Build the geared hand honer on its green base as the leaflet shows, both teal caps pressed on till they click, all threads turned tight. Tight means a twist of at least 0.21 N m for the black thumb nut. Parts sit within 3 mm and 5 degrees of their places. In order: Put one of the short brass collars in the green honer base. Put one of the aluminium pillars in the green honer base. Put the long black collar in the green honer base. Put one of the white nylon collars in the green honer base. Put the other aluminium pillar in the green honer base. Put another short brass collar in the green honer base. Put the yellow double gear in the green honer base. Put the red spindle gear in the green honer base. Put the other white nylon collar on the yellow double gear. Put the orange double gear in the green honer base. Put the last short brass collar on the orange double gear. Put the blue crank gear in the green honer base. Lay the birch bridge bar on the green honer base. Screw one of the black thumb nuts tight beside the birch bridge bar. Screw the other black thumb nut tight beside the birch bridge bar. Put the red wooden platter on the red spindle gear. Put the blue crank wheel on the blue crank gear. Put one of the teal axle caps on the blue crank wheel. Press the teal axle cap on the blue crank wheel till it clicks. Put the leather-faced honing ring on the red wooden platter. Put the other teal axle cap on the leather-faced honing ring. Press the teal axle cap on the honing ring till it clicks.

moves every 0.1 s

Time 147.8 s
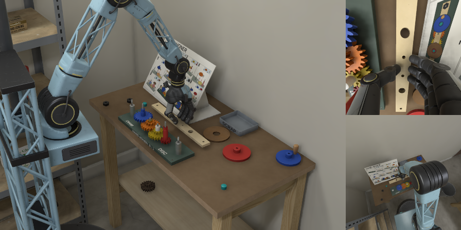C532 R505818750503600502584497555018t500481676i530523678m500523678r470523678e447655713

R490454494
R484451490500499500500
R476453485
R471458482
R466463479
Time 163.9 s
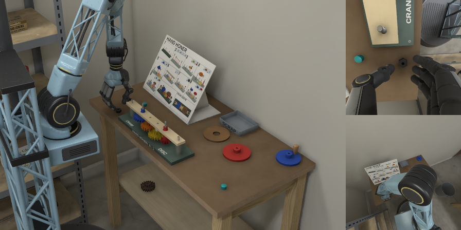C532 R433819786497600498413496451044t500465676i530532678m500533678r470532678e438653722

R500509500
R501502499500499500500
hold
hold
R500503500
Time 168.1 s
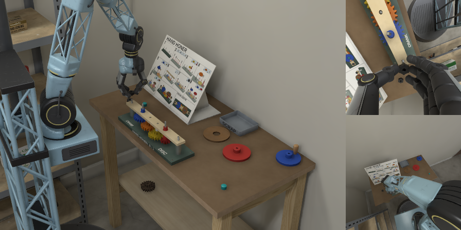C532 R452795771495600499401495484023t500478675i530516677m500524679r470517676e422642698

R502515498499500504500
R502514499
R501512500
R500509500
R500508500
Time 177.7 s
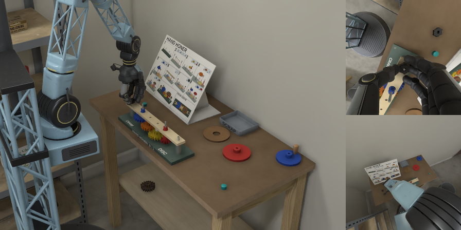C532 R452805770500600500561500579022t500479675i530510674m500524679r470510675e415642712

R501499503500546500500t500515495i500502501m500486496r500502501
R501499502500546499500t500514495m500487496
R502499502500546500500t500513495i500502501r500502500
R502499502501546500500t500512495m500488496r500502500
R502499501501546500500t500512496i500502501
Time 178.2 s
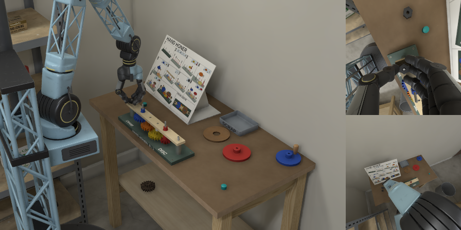C532 R451805771499600500600501509022t500478676i530512676m500524679r470512675e412642714

R502499501500545499500
R502499501500546500500t500513495
R502499501500546500500
R502499500501546500500
R502499500500545500500i500500499
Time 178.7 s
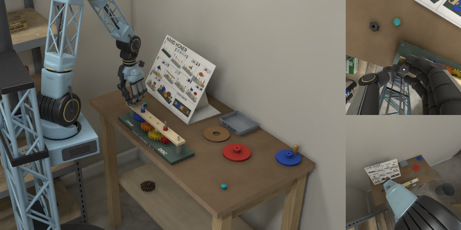C532 R451805771500600500575500434022t500478676i530513676m500524679r470513675e408642717

R502499500500546500500
R502499500500545500500t500514495i500499500
R501499499500533499500i500499500m500487496
R501499499500516500500t500515494m500486496r500499500
R501499499500504500500i500499500
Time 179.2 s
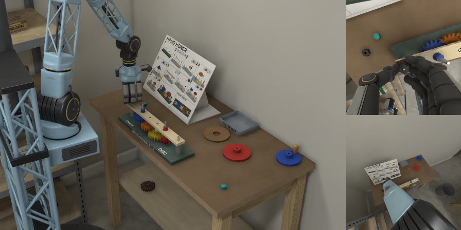C532 R452805771500600500522500402022t500478676i530513676m500524679r470513675e406642719

Rt500514495
Rt500513495m500487496
R501499498500505500500r500501500
R501499498500512500500t500511496i500501500
R501499499500522500500
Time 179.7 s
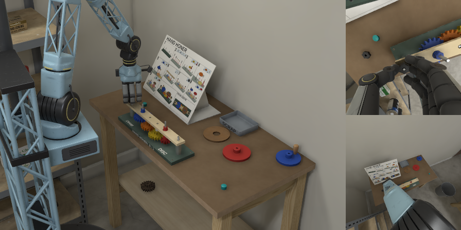C532 R452805771500600500514500401022t500478676i530512676m500524679r470512675e405642719

R501499499500529500500
R501499498500533500500
R501499498500533500500t500512496
R500499499500525500500
hold
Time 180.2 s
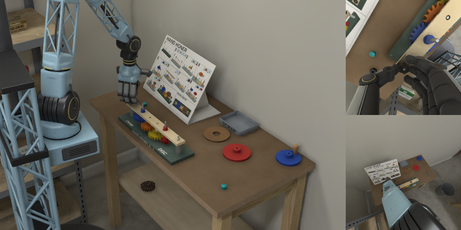C532 R452805771500600500463500407023t500478676i530513676m500524679r470513675e403643721

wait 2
Rt500508497m500491497
Rt500502499m500498499
Rt500499500m500501500
Ri500501500r500501500
Rt500499500i500502500m500501500r500502500
Rm500501500
Rt500497499i500505500m500504499r500505500
Rt500493499i500511501m500506499r500511501
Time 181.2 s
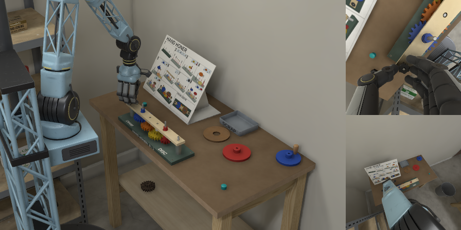C532 R452804771500600500461500408030t500475676i530516676m500528679r470516675e403643721

Rt500490499i500513502m500506499r500513502
Rt500493500i500511502m500503500r500511502
Rt500497500m500499500
Ri500504501r500504501
hold
R500500499500497500500
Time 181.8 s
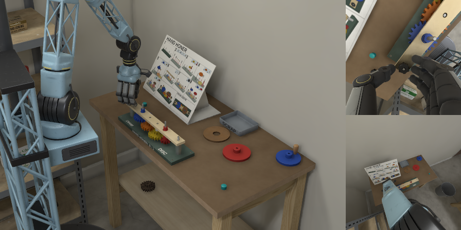C532 R452804771500600500461500408039t500467676i530529678m500530678r470529678e403643720

R500500499500492500500
R500500500500486500500
R500500500500479500500
R500500500500470500500
R500500500500463500500
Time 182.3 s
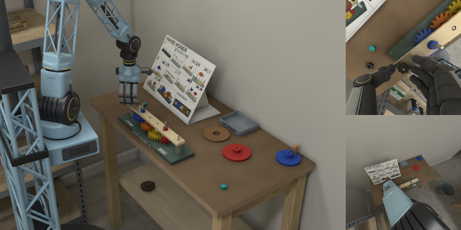C532 R452804771500600500490500400039t500467676i530530678m500530678r470530678e404642719

R500500500500460500500
R500500500500460500500
R500500500500460500500
R500500500500460500500
R500500500500460500500
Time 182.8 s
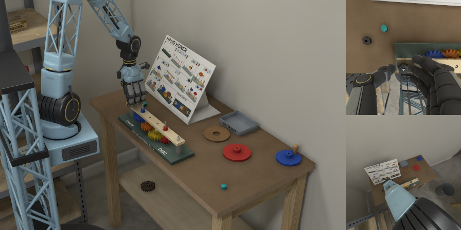C532 R452804771500600500558500419039t500467676i530530678m500530678r470530678e407642717

R500500499500460500500
R500500499500460500500
R500500500500461500500
R501499500500461500500
R501499500500460500500
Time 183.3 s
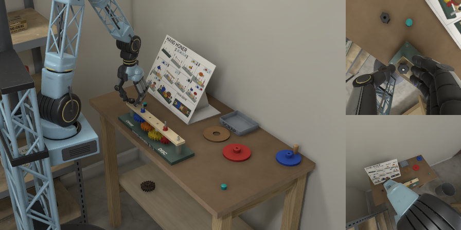C532 R452804771500600500597500476039t500467676i530530678m500530678r470530678e410642715

R500500500500460499500
R499500500500465499500
R499500500500479500500
hold
hold
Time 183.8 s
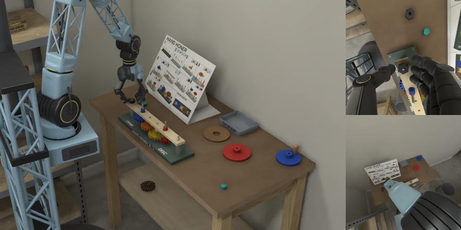C532 R452804771500600500597500524039t500467676i530530678m500530678r470530678e412642714

R500500500500502500500i500499500m500499500r500499500
R500500500500503500500t500503500i500496500m500496500r500496500
R500500500500504500500t500507500i500492500m500492500r500493500
R500500500500507500500t500510500i500489500m500490500r500490500
R500500500500520500500t500510500i500495500m500495500r500495500
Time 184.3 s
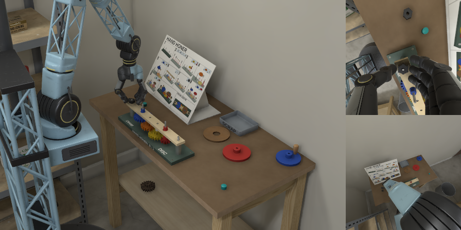C532 R452804771500600500598500517028t500472676i530523678m500524678r470524678e412642714

R500500500500534500500t500504500i500495500m500495500r500495500
R500500500500542500500t500503499i500498499m500496499r500499499
R500500500500541500500t500513495i500493498m500490497r500494498
R500500500500527500500t500518493i500492497m500487495r500493497
R500500499500511500500t500516494i500494498
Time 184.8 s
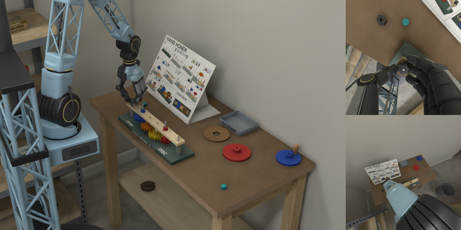C532 R452804771500600500591500459026t500476675i530515677m500525679r470517676e409642716

Rt500512496m500487496r500497499
Rt500513495m500485495r500498500
Rt500511496i500499500m500488497
Rt500504499m500496499r500499500
Rt500499500i500501500m500501500r500501500
Rr500502500
Ri500502500m500501500r500503500
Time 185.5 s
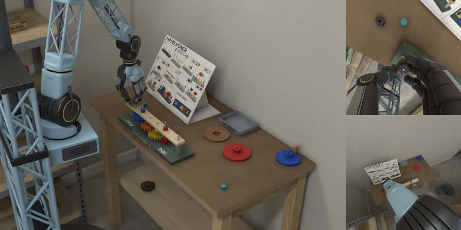C532 R452804771500600500590500457029t500474676i530513676m500526679r470514675e409642716

Rt500500499i500502500m500501500r500503500
Rt500498500i500504500m500503500r500504500
Rt500497499
Rm500502500
hold
